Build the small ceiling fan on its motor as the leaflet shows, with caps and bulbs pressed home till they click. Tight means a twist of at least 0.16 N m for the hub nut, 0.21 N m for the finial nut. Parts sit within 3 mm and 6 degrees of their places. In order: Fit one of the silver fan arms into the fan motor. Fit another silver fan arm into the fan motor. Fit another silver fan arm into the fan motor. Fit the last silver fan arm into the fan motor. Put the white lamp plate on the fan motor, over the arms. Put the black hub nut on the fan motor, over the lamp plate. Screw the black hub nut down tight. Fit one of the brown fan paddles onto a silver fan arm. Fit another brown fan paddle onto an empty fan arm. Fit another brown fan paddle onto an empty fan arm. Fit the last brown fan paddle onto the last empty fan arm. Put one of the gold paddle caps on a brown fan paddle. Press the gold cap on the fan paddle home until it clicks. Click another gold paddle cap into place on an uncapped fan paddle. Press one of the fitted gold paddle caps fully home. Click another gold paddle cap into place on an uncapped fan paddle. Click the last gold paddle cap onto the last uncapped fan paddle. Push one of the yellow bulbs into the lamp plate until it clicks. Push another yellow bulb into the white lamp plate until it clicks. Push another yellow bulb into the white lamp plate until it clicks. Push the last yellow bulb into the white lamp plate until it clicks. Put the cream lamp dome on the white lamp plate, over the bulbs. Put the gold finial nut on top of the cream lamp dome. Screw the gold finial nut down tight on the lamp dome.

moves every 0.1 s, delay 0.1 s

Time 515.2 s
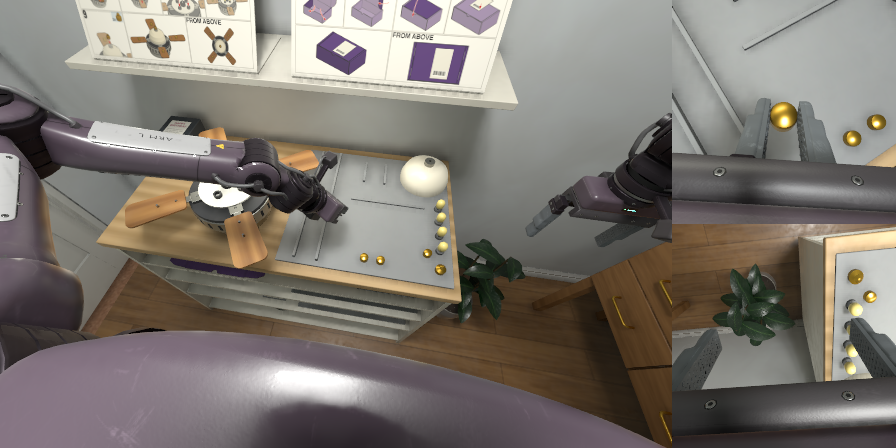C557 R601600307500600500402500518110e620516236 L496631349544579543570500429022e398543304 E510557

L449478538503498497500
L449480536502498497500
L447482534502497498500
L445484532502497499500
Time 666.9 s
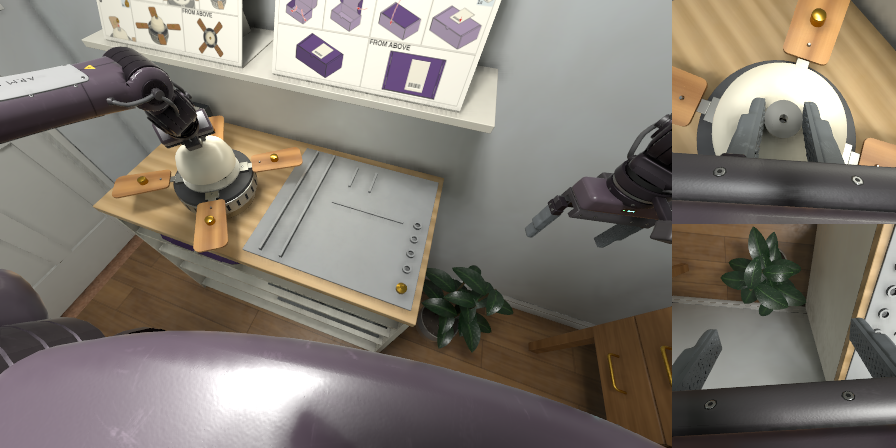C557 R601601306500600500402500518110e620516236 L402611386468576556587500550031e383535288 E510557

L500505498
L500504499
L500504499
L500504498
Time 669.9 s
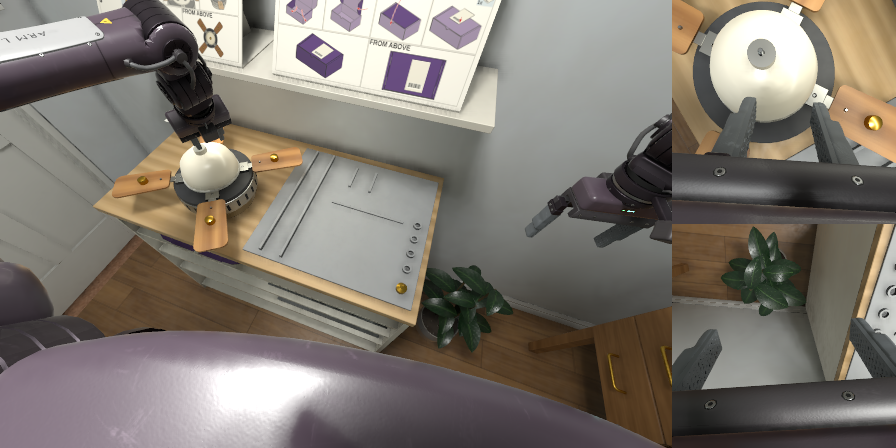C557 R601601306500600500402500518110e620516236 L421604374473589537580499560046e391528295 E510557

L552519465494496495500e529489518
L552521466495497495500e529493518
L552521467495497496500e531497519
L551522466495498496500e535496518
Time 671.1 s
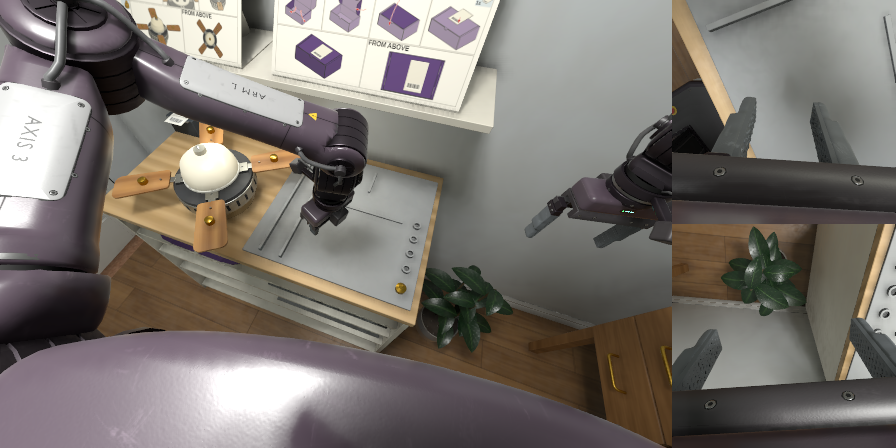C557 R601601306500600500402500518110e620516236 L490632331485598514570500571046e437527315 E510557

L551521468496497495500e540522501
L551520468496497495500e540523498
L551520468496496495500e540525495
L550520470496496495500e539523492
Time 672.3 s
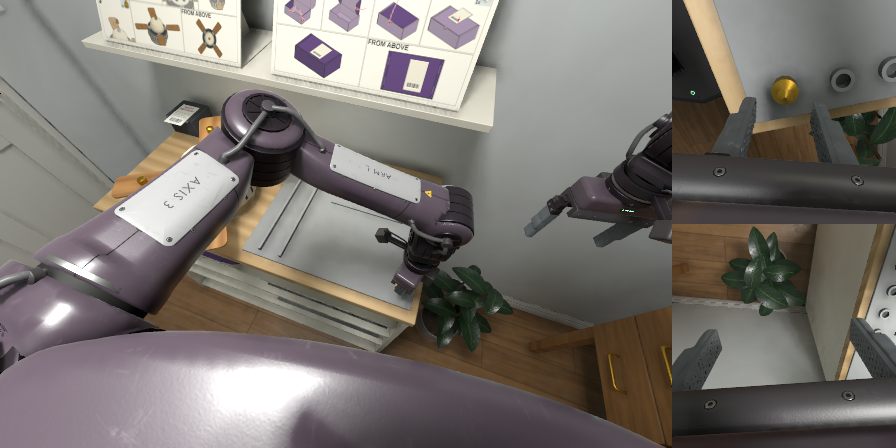C557 R600601307500600500402500518110e619516237 L538652303500600500562500579046e472550311 E510557

hold
L498500500
hold
hold
L498499499
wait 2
L499504499
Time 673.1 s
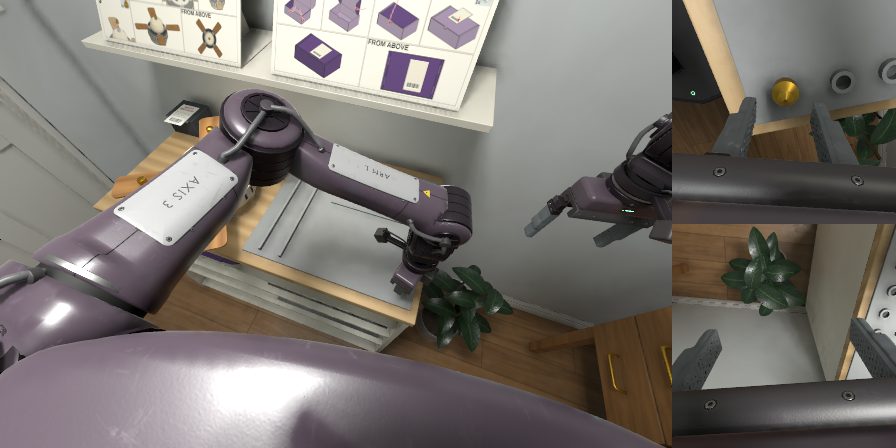C557 R601601307500600500402500518110e619516237 L537652303500600500562500579046e472550311 E510557

L499510499
L499517499
L500521500500499499500
L500520500
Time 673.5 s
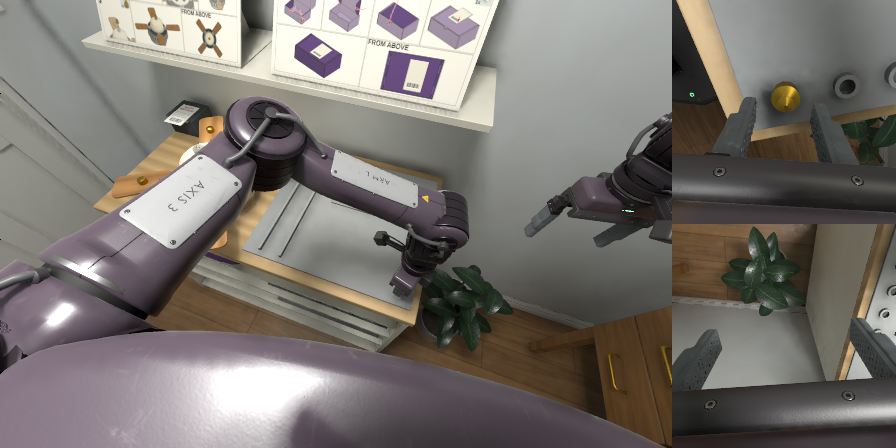C557 R601601307500600500402500518110e619516237 L538656303500600500562500579046e473552311 E510557

L499516500
L498509499
hold
hold
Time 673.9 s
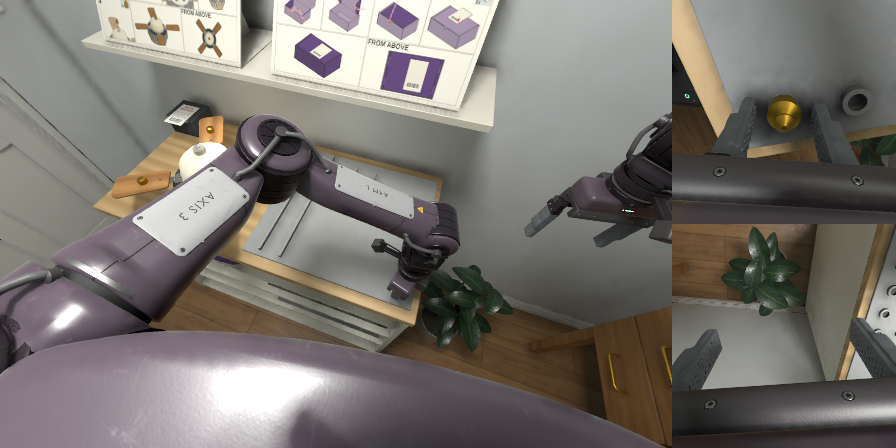C557 R601601307500600500402500518110e619516236 L538663304500600500561500579046e473557309 E510557

hold
L499499499500500500460
L499499499500500500460
L499499499500500500460
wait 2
L499499499500500500464
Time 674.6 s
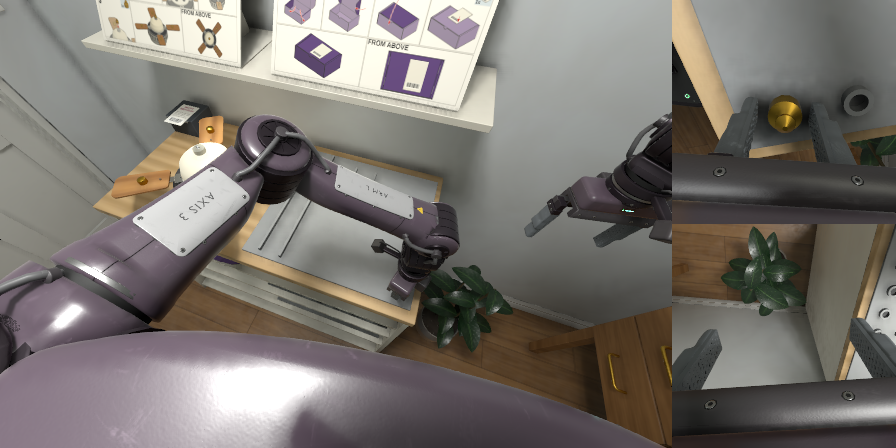C557 R601601307500600500402500518110e619516237 L538663304500600500561500579036e473557310 E510557

hold
hold
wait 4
L499494499
L498488500
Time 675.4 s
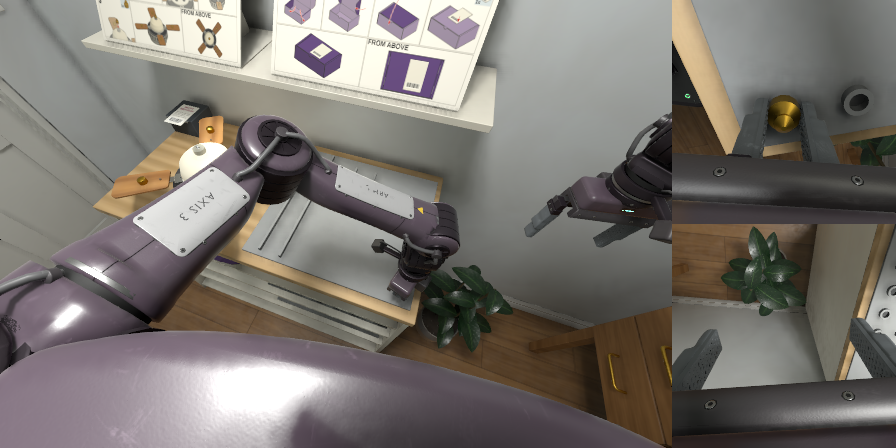C557 R601601307500600500402500518110e619516237 L538663303500600500561500579026e474557309 E510557

L495487502500498500500
L491488504500495500500
L488490506500493500500
L484492508500491500500
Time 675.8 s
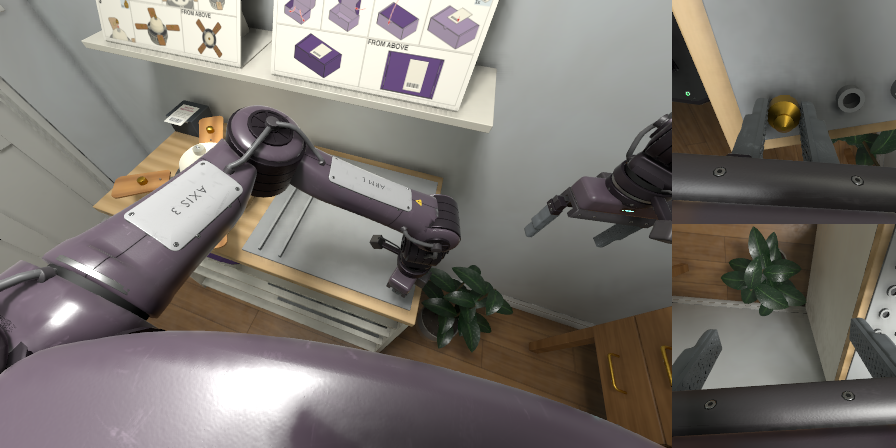C557 R600601307500600500402500518110e619516237 L536658305500600500558500581026e471554311 E510557

L479490511500487500500e480495508
L472488514500482500500e476492509
L462484520500476501500
L453479526500470501500
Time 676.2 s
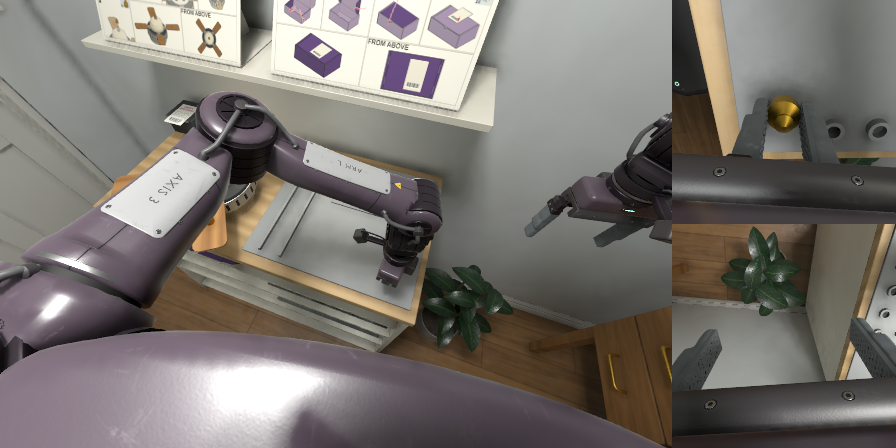C557 R601601307500600500402500518110e619516237 L527654310500600500540500591026e461552315 E510557

L448477528500467501500
L447476529500466501500
Re498499503 L447475528500466500500e452479499
L448474528500466500500e455468495
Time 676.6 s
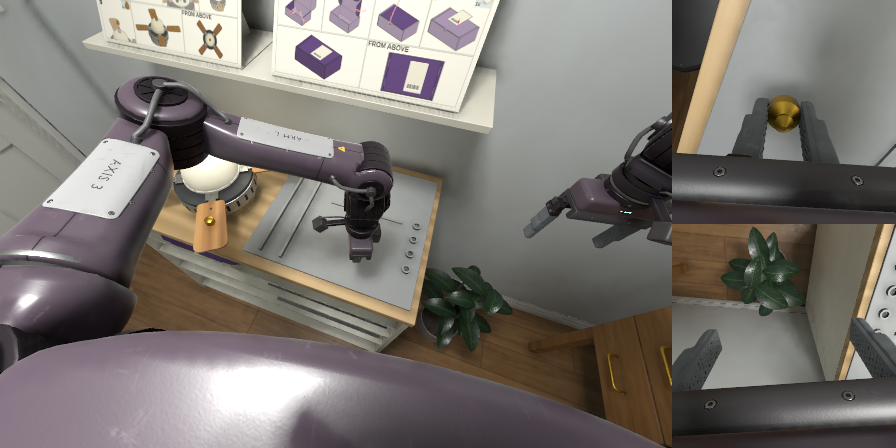C557 R601602306500600500402500518110e620517236 L506645322499600500492500600026e438549318 E510557

Re499501503 L448473528500466500500e458472490
L448474528500465500500e458479487
L448473527501465500500e463480485
L448471528501465500500e464483483
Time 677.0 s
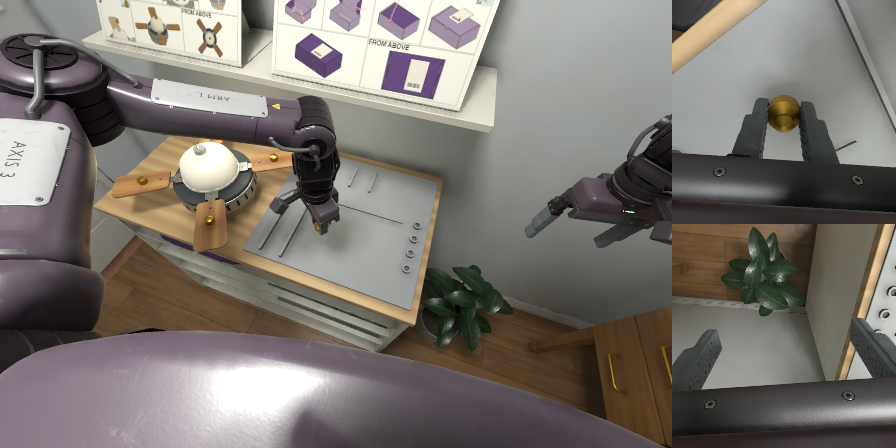C557 R601601306500600500402500518110e620517236 L486635333499600500448500586026e418536313 E510557

L448472528501465499500e468486482
L448473527501465499500e474485482
L448473528501465500500e478490484
L448475528501465500500e483495487
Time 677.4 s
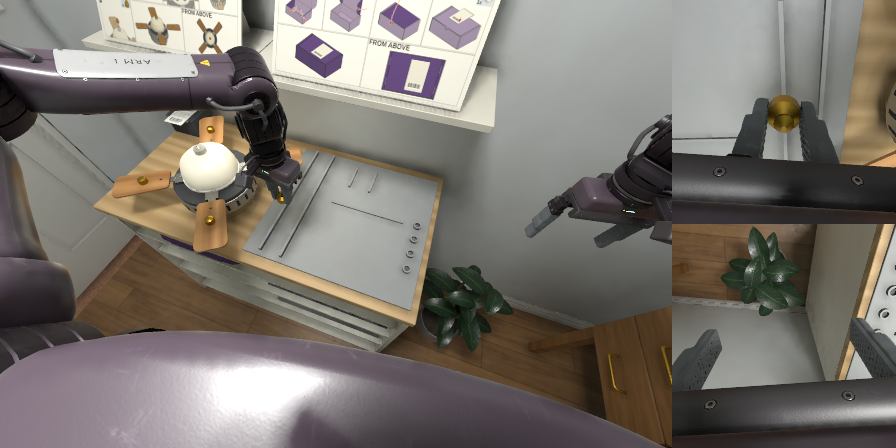C557 R601601306500600500402500518110e620516236 L460621347501600501408500540026e403528305 E510557

L447479528501464500500e487498490
L446483528501464501500e494493493
L446487529500465501500e500493497
L446489529500465501500e504500503
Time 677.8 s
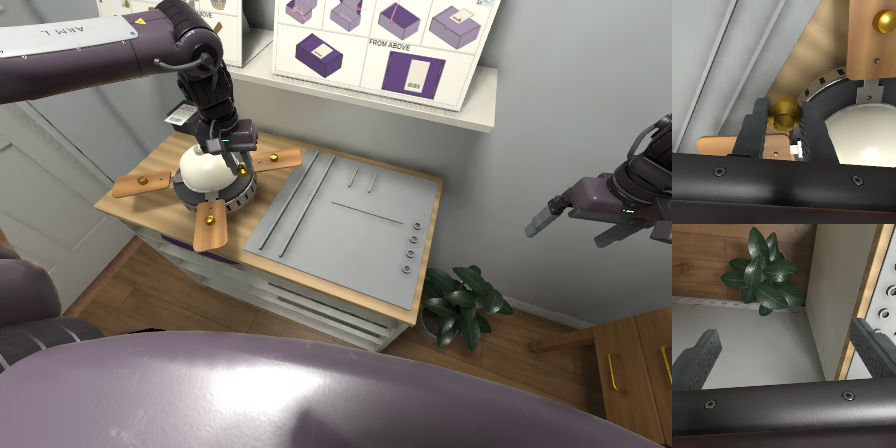C557 R601601306500600500402500518110e620516236 L437612360500600502401500485026e396526299 E510557

L446494529500464500500e508504508
L446499529500465500500e515505513
L449502527500468500500
L456504523500471500500
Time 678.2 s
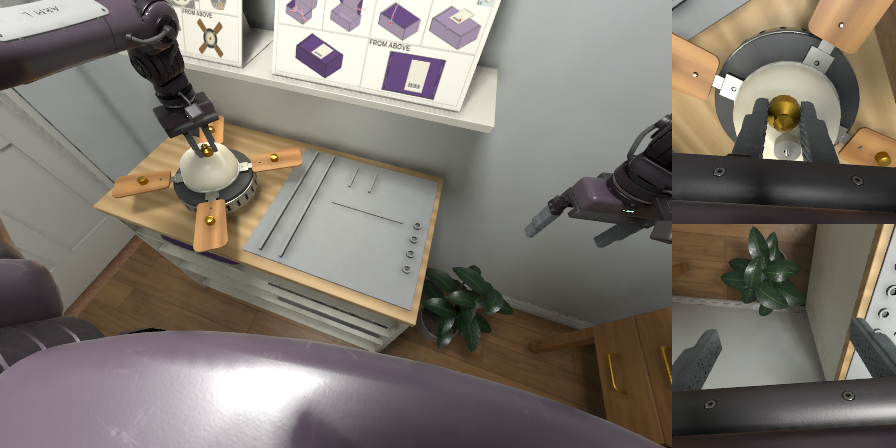C557 R601601306500600500402500518110e620516236 L412609373499600501424500436026e399527301 E510557

L469505516500479500500
L482503510500488500500
L492501503500495500500
L499500499
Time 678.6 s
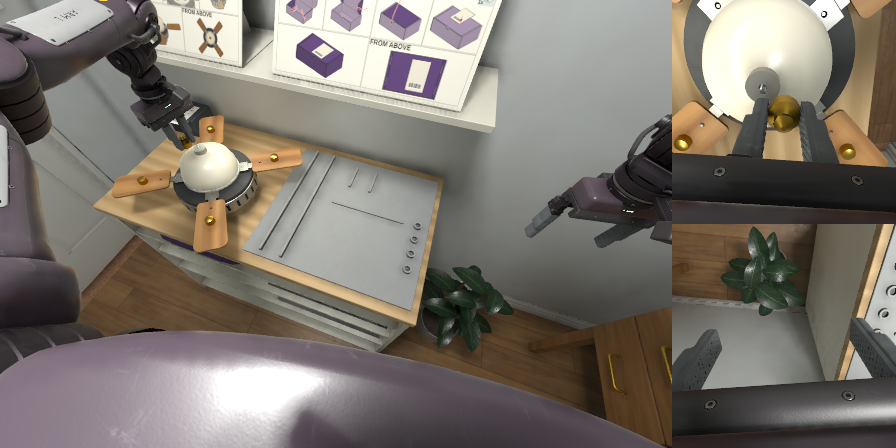C557 R601601306500600500402500518110e620516236 L398611382500600500449500414026e408532308 E510557

hold
hold
hold
hold
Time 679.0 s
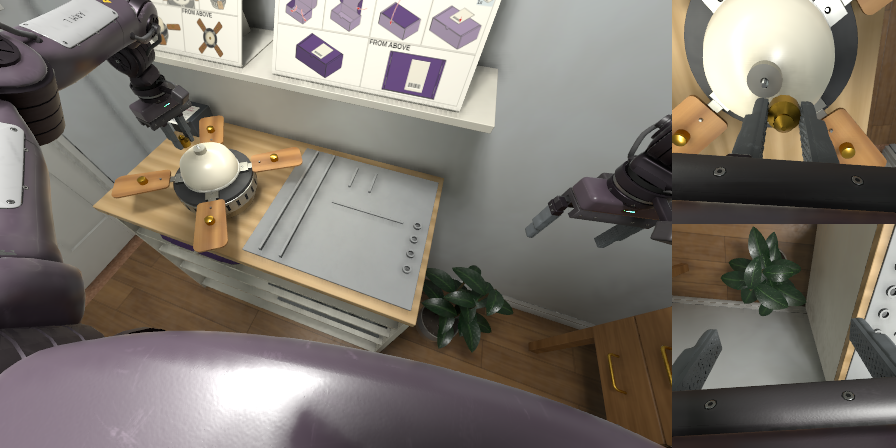C557 R601601306500600500402500518110e620516236 L397611382500600500450500414026e409533309 E510557

L501499497
L502499495
L502499495
hold
hold
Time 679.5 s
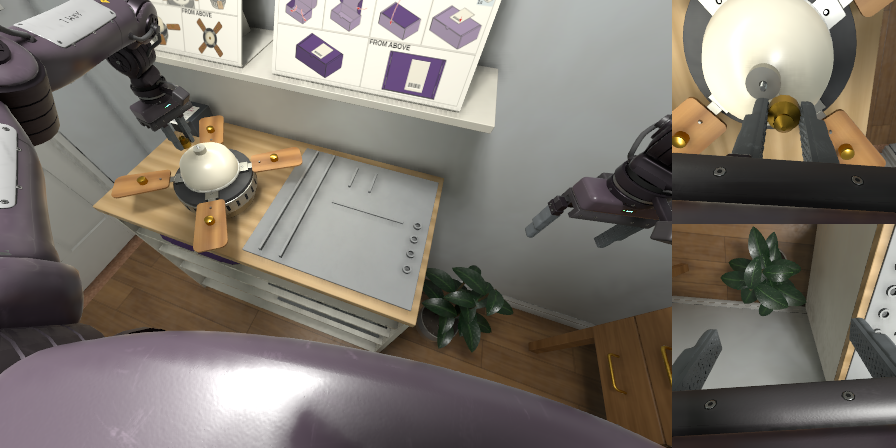C557 R601601306500600500402500518110e620516236 L397611382500600500450500414026e408533308 E510557

hold
L506499500
L510499501
L512499502
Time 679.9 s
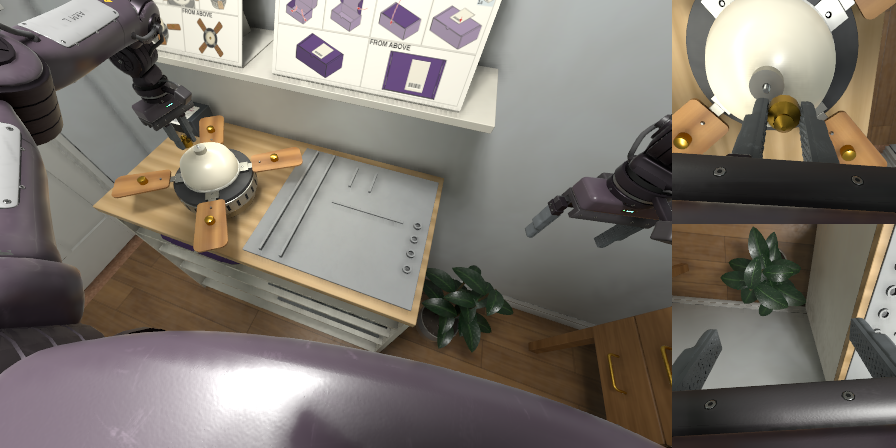C557 R601601306500600500402500518110e620516236 L399611382500600500450500414026e409533309 E510557

L511499502
L508501501
L504504499e507500503
Le505499502
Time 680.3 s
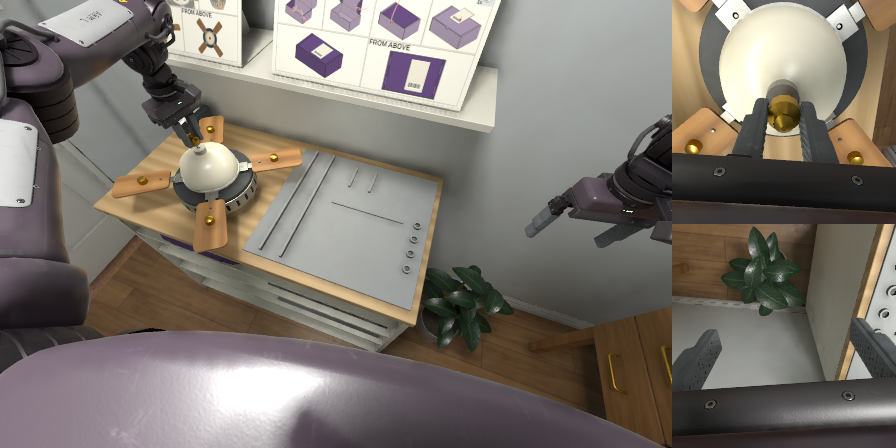C557 R601601306500600500402500518110e620516236 L403612384500600500450500414026e412533310 E510557

hold
hold
hold
L501500497
L501501497
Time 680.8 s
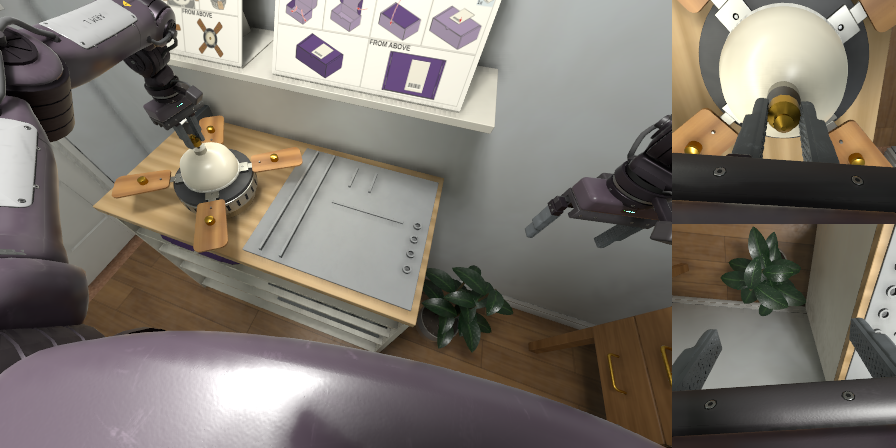C557 R601601306500600500402500518110e620516236 L403612384500600500450500414026e412533310 E510557

L500503498
L500504497
L500504497
L500504497
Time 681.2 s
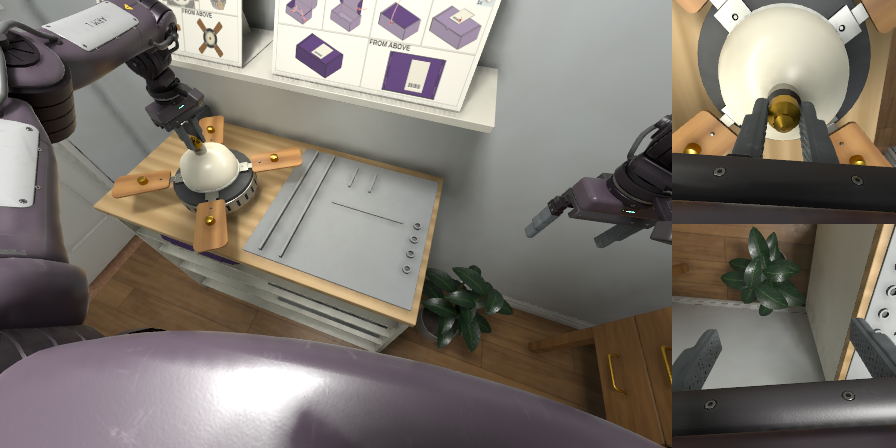C557 R601601306500600500402500518110e620516236 L403614384500600500450500414026e412533310 E510557

L500503498
hold
hold
hold
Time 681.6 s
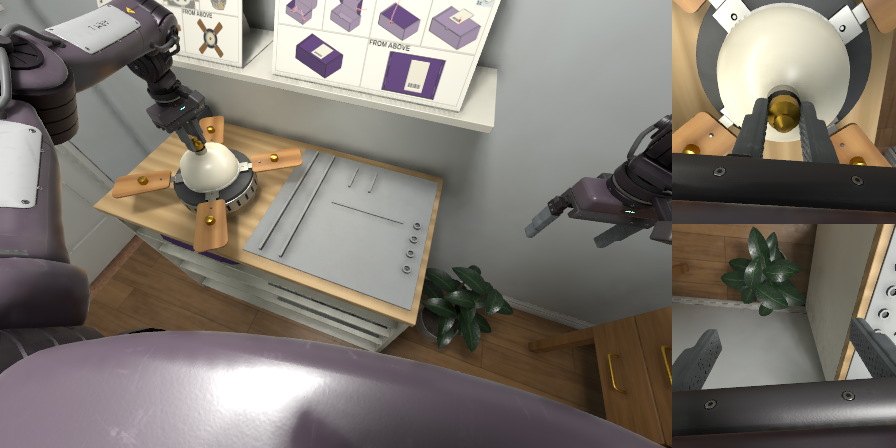C557 R601601306500600500402500518110e620516236 L403614384500600500450500414026e412534311 E510557

L500502498500522500500
L500502498500543500500
L500502498500550500500
L500502498500551500500
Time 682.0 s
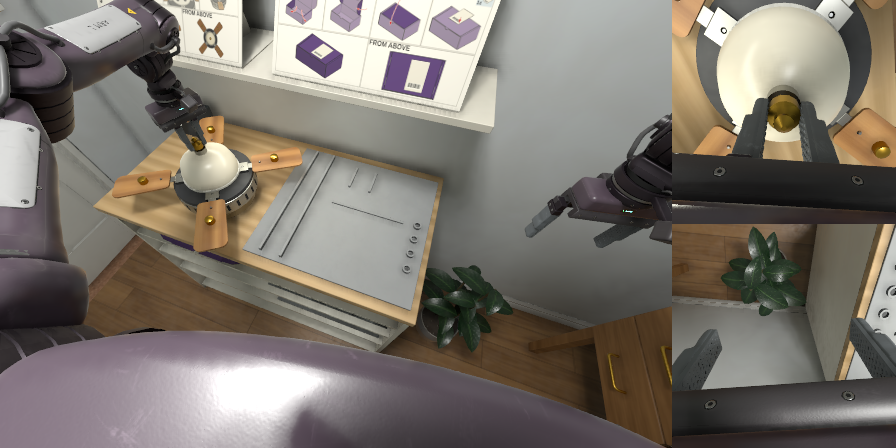C557 R601601307500600500402500518110e620516236 L403614384500600500425500434026e412533311 E510557

L500502498500551500500
L501502498500551500500e503499501
L501502498500551500500e501504501
L501502498500551500500
